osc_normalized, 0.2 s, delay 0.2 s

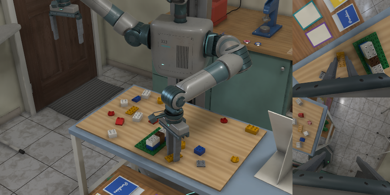R 421 -432 270, 0 0 -100, 0 -100 0, 128. L 763 230 22, 0 0 -100, -56 -83 0, 31. Base. Camera 1887 647 1009, -78 -36 -52, -41 91 -3

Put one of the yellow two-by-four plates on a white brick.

[0.000, 0.000, 0.000, 0.000, 0.000, 0.000, -1.00, -0.038, -0.090, 0.175, -0.001, 0.000, 0.130, 0.67, 0.000, 0.000, 0.000]
